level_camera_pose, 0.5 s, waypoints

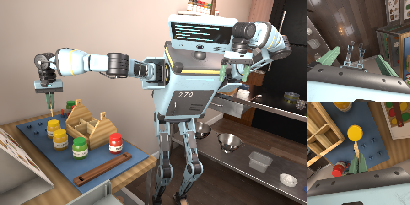R -451 388 893, 0 100 0, -87 0 -50, 3. L 377 198 910, 0 100 0, -96 0 -26, 110. Base. Camera 529, 3 35 94, 100 -8 0
R387597473500600500413500450003 L594549477500600500404500474110 B500500500

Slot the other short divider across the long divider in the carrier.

R408581458500600499400500507000
